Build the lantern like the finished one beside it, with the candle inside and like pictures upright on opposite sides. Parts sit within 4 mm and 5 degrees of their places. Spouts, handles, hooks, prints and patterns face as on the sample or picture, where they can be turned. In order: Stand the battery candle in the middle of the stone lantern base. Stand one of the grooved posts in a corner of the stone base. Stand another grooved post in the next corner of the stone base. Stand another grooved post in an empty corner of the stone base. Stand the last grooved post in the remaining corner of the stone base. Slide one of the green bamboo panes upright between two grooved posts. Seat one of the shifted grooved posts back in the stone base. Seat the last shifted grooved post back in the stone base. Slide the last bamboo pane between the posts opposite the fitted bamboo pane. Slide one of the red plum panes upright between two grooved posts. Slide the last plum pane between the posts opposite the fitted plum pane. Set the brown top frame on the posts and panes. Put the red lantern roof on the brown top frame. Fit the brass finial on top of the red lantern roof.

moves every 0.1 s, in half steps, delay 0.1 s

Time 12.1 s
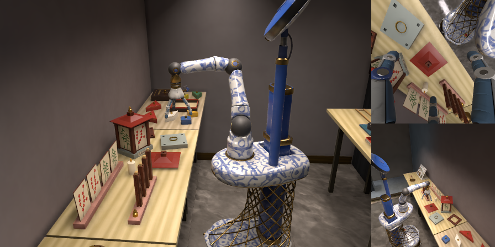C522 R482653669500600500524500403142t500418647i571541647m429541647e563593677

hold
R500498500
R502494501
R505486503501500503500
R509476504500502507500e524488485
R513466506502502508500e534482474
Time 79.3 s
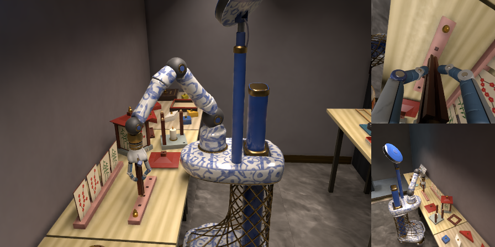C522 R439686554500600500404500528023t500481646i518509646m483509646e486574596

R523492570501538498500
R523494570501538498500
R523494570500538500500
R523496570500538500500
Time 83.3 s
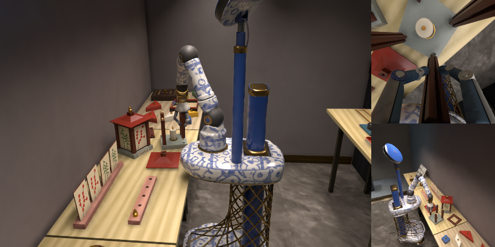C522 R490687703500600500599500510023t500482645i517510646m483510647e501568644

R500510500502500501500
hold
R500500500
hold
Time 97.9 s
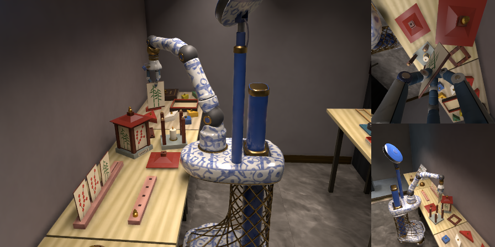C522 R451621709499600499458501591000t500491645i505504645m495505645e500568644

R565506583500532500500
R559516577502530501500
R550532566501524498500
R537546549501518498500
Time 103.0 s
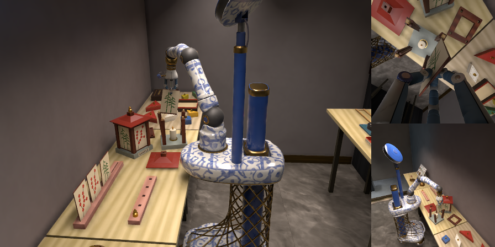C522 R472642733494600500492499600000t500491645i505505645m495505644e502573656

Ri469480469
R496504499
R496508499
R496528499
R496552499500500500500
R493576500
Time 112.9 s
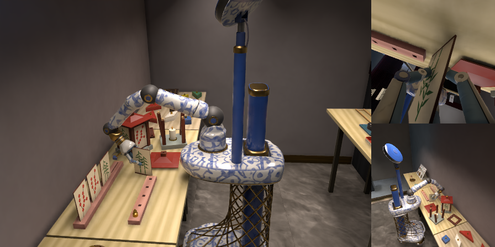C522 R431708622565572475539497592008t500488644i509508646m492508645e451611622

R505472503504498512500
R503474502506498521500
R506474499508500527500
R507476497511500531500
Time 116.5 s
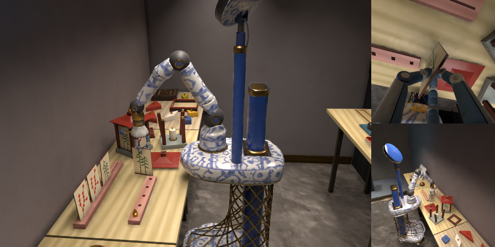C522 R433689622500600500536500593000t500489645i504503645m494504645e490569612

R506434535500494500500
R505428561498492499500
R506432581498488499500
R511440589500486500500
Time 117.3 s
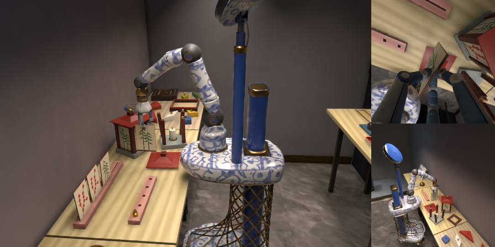C522 R437663649500600499523501597000t500489645i504503645m494504645e504562621

R542444585500486500500
R546444583500486500500
R548444580501486498500
R552444577501486498500
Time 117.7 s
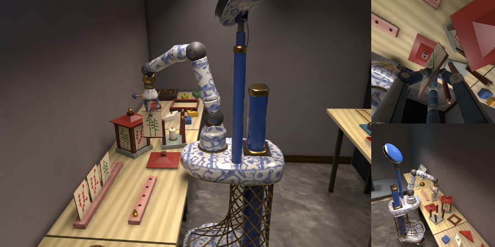C522 R446651667500600499511501599000t500489645i504503645m494504645e510561625

R555446577500486500500
R556446578500486500500
R556448578501484498500
R556452578501484498500
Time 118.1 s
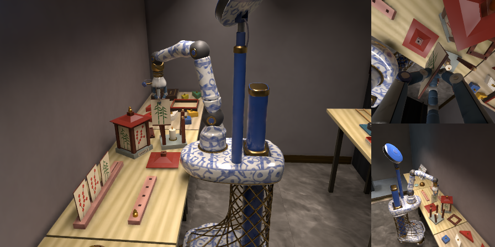C522 R459639684499600499501501600000t500489645i504503645m494503645e514560627

R554462574501486498500
R549474568503488499500
R531498544503492499500
R515520522500496500500
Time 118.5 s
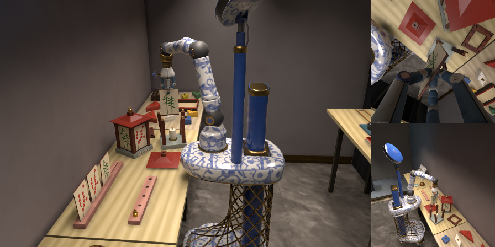C522 R471630700500600499490501599000t500489645i504503645m494503645e513561631

R504520508
R502510504501500498500
R502504501
hold
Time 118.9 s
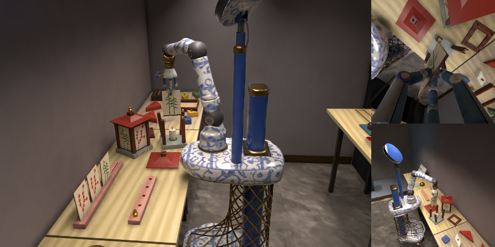C522 R473633703500600499488501599000t500489645i504503645m494503645e511562632

hold
hold
hold
R498508499
R498516499
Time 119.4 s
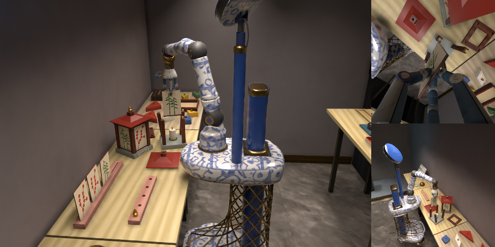C522 R473634703501600500488500599000t500489645i504503645m494503645e511562632

R498520499501500503500
R500518500
R502512501500500500500
R500506500
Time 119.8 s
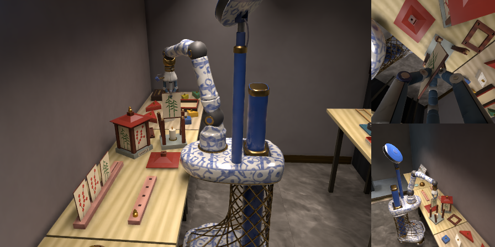C522 R473638703499600500488500599000t500489645i504503645m494503645e511562632

hold
hold
hold
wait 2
R500502500
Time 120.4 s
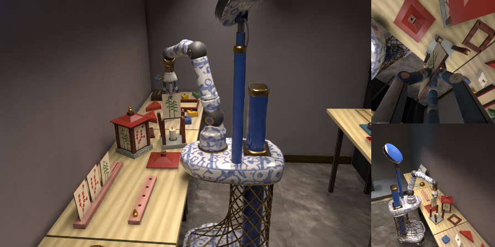C522 R472638703500600500488500599000t500489645i504503645m494503645e511562632

R501506503
R501508503
R500506500
R500504500
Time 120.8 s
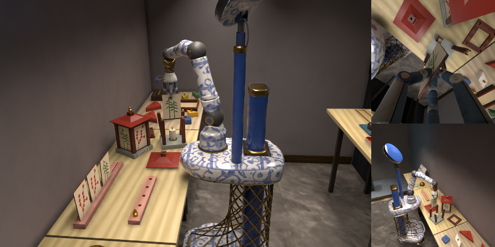C522 R473640703500600500488500599000t500489645i504503645m494503645e511562633

R500502500
hold
hold
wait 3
R500512500
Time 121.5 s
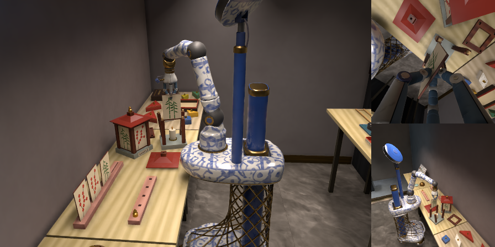C522 R472640703500600500488500599000t500489645i504503645m494503645e510562633

R500524500
R500536500
R500546500
R501562498
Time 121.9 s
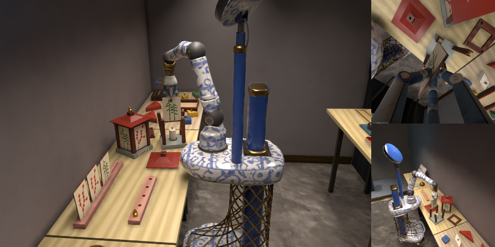C522 R472645703500600500488500599000t500489645i504503645m494503645e509562633

R500572500
R498576499
R498576499
R501576498
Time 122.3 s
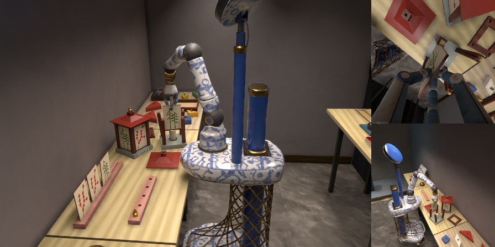C522 R472660703500600499488501599000t500489645i504503645m494503645e505564636

R502574501
R500564500
R500550500
R500536500
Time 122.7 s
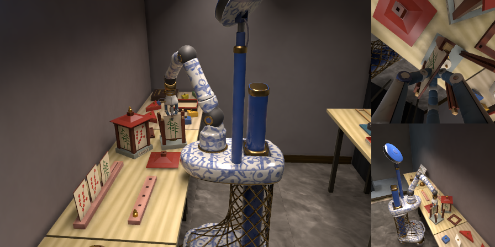C522 R472676703500600499488501599000t500489645i504503645m494504645e498568641

R501524498
R500512500
hold
hold
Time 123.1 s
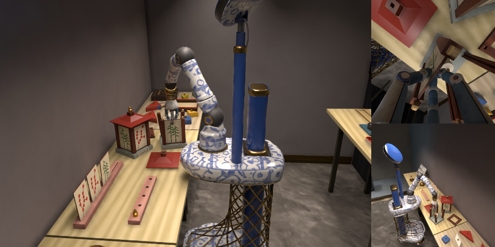C522 R472682703500600499488500599000t500489645i504503645m494503645e496569643

Rt500522486i475485477m526485478
Rt500508496i490494494m510494494
Rt500499500i501500500m499500500
Rt500499500i501500500m499500500
Rt500499500i501501500m499500500
Rt500499499i501501499m499501499
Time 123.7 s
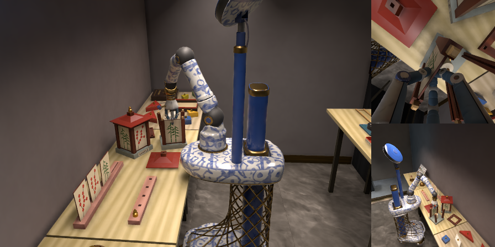C522 R472682703500600500488500599004t500487646i506504646m492505646e496569643

Rt500495500i506503500m495503500
Rt500492500i509504500m493504500
Ri509504501m494503501
Rt500498500m496502501
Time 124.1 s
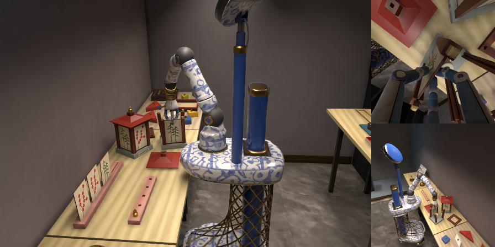C522 R472682703500600500488500599016t500481646i512507646m487508645e496570643

Rt500502501m497501501
hold
hold
Ri501500500
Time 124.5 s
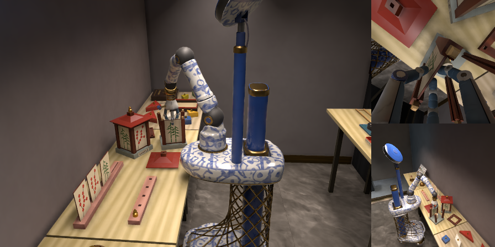C522 R472682703500600500488500599021t500481647i516509647m484509646e496570643

hold
R500496500
R500476500
R500450500
R502430504
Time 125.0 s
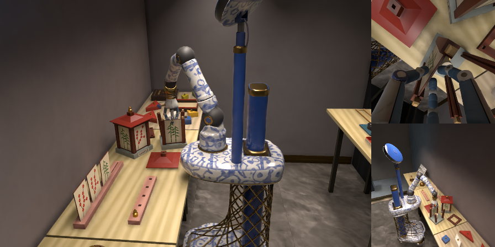C522 R472678703500600500488500599022t500482647i516509647m484509646e497569642

R507424512499498502500t500497500i502501500m498501500
R522444543498498503500t500492500i507504500m493504500
R537474578498498506500t500491500i507505500m492505500
R546494597500498507500m494504500
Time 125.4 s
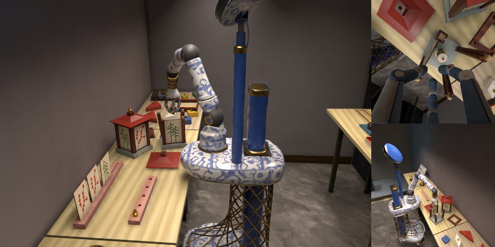C522 R476665709498600499487501599030t500477647i520511647m480511646e502566640

R549502600500498507500i503502500
R548504591500498507500
R541506582500498507500
R530510560
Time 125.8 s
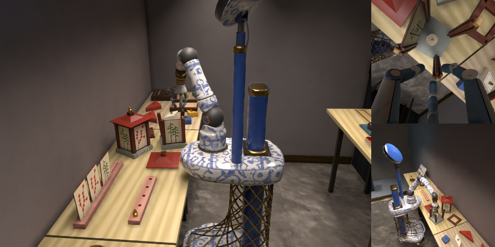C522 R486665730492600498485501599040t500472647i524514647m476514646e501572654

R519514537502500504500
R508510517
R503506507
hold
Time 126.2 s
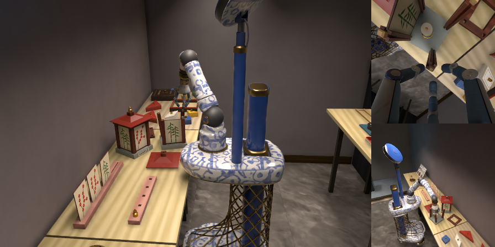C522 R489667737490599498485500599040t500472647i524514647m476514646e501576662

R500500500
hold
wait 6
R499522497
R499548494499500497500
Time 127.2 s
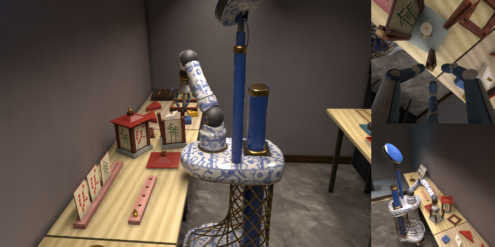C522 R489668737490599498485500599040t500472647i524514647m476514646e501576662

R496570495
R495582497
R494582498
R492574497
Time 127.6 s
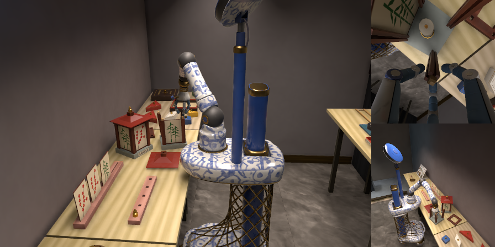C522 R489682736491600498484501599040t500472647i524514647m476514646e498580666

R494558498
R496540499
R500520500
hold
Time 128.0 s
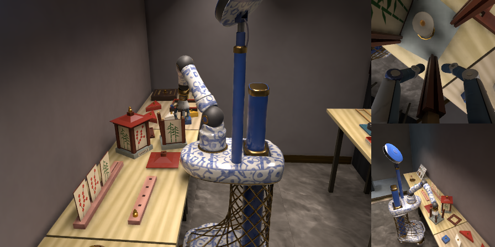C522 R487695736491600498484501599040t500472647i524514647m476514646e496586671

hold
Rt500504500i498498500m502499500
Rt500509500i493496500m507496500
Rt500511500i490494500m510494500
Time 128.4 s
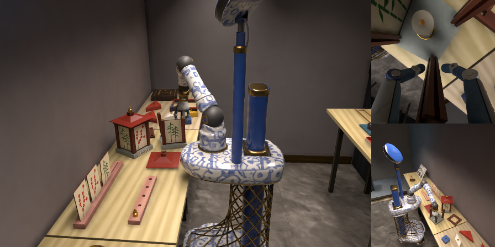C522 R487696736491600498484500599037t500474647i523513647m477514646e496586671

Rt500506500i495497500
Ri495497500m501499500
Rt500505498i495497498m504498498
Rt500509496i490495495m509495495
Rt500510495i489494494m512494494
hold
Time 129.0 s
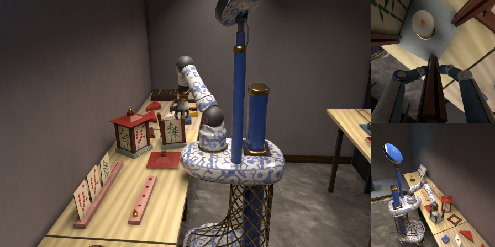C522 R487696736491600498484500599023t500482647i517510647m482510647e496586671

hold
R500504500i489494494
R497506501m511494494
R494506498501500496500t500509496i488494494m512493494
R491506499500500493500
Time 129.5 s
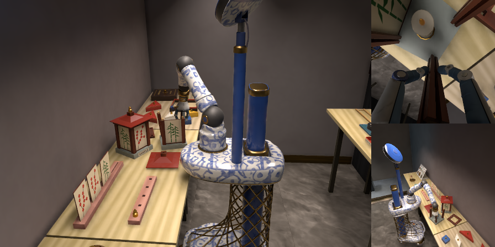C522 R487696736491600498485500599022t500482646i517510646m483510646e496586671

R491506499501500491500
R492508497501500491500
R491508496501500491500
R489508498501500491500
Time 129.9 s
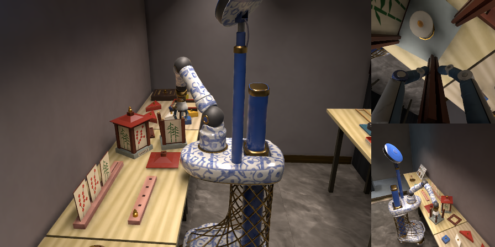C522 R486696736497600499485500599022t500483646i517510646m482509646e492587670

R494514498
R496518499m513495494
R498518499
R498516499
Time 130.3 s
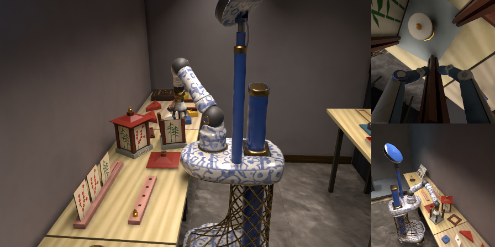C522 R485697736500600500485500599021t500483645i516509646m482509646e490588669

R498506499i489494495m512495495
R498498499
R498496499
R498498499501500498500
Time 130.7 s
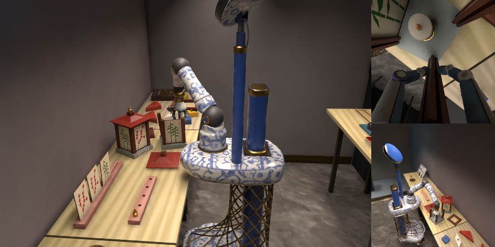C522 R484696735501600500485501599021t500483646i517509646m482509646e490588669

hold
R500498500500500500500
Rt500506497i491495496m510496496
Rt500502499i497498499m503498499
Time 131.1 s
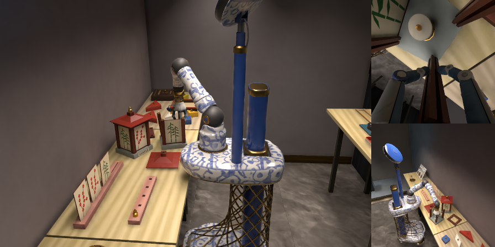C522 R484696735501600500485500599021t500483646i517509646m482509646e489588668

Rt500499500i501500500m499500500
Rt500499500i501501500m499501500
Rt500498500i501501500m499501500
R500500500t500498500i502501500m498501500
Rt500494500i504503500m496503500
Rt500494500m496503500
Rt500495500m498502500
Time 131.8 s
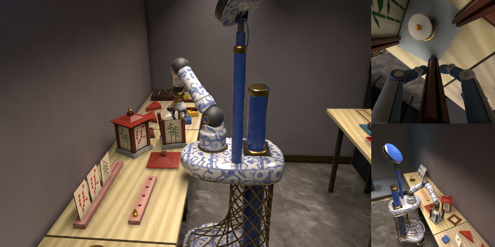C522 R484696735501600500485500599031t500478646i521512647m478511646e489588668

Rm500501500
hold
hold
R500476500
R500448500
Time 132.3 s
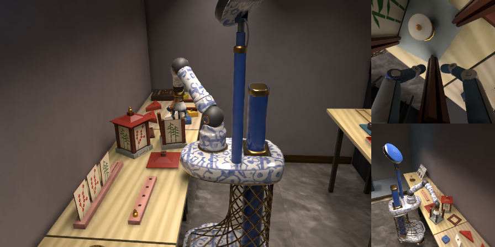C522 R484696735501600500485501599036t500474646i522513647m477513646e489588668

R500426500
R500416500
R500412500
R498414499500498500500
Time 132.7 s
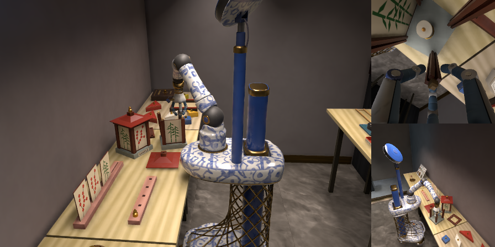C522 R484679735501600500485500599036t500474646i522513647m477513646e492582663

R491430499498488499500
R481450497498478499500t500498500i502501500m499501500
R473472497499470497500
R470486495499464497500
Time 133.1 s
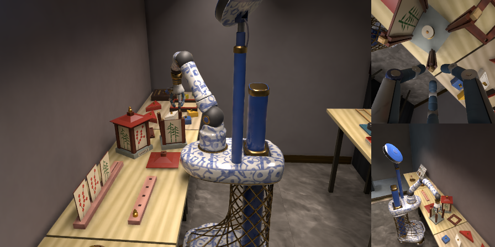C522 R482666735502600500474500596038t500473646i523514647m477513646e495577659

R470496495499462497500e488502497
R470498495499462497500e487504498
R467500495499464497500
R469500496499464497500
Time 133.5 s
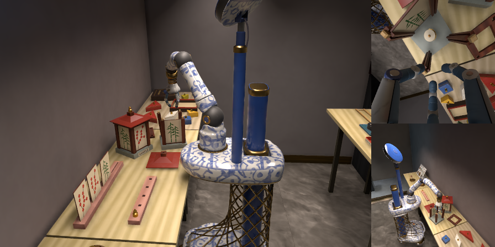C522 R475664734504600500448502585040t500472646i524514647m476514646e493578658

R470500495498464499500
R470500495498462499500
R470500495499462497500
R469500496499462497500
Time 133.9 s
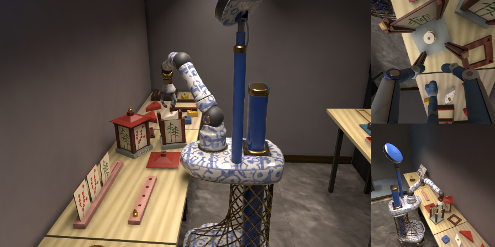C522 R468664733505600501426503567040t500472646i524514647m476514646e492579659

R470502495498464499500
R470502495498464499500
R470500495499464497500
R470500495499464497500
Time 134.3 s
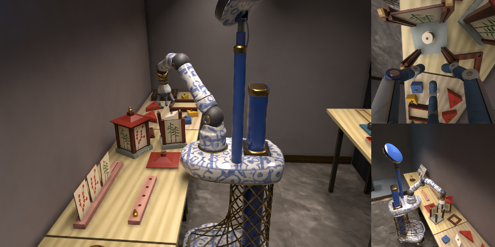C522 R462665732507600502411506544040t500472646i524514647m476514646e490580659

R467500495498462499500
R469502496497462498500
R470502495497462498500
R470502495497464498500
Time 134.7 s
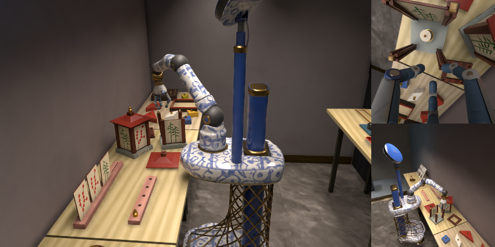C522 R455665731509600502402508517040t500472646i524514647m476514646e488582660

R470504495498464499500
R472506496499466497500
R479508496499474497500
R485510497498484499500
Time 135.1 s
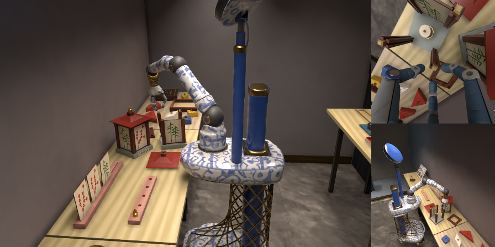C522 R449666730510599503401510491040t500472646i524514647m476514646e486584661

R491508499498490499500
hold
hold
R500500500
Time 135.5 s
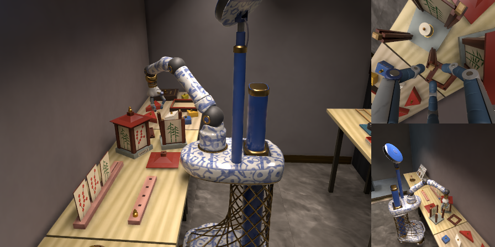C522 R447667730511599503402511485040t500472646i524514647m476514646e485586662

hold
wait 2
R505522503499500502500
R508548506
R509570504
